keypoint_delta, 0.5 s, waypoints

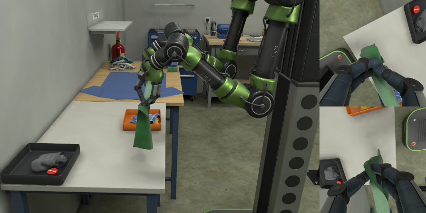R -46 372 1209, -17 99 -3, 98 17 -8, 0, tips 0 -7 146, 12 5 147, -12 6 148. L -48 376 994, -20 98 2, -82 -18 54, 0, tips 0 9 142, 12 4 143, -12 -3 147. Base. Camera 686, 0 37 93, 100 -1 0

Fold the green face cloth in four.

R500500500500500501500500501t500522488i500483491m500482490 L500500500497499502504501497t500488494i500507496m500517491 B500500500
